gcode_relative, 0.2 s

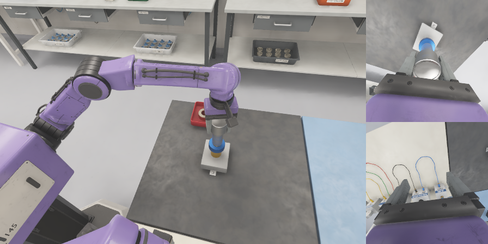R 586 -28 307, 0 0 -100, 0 100 0, 94. L 599 416 197, 0 0 -100, -93 -36 0, 54. Base. Camera 668 -23 756, -26 59 -76, 94 33 -7

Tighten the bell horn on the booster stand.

T2 G91 G1 X0.0 Y0.0 Z0.0 A0.1 B0.0 C-25.5 S43.9
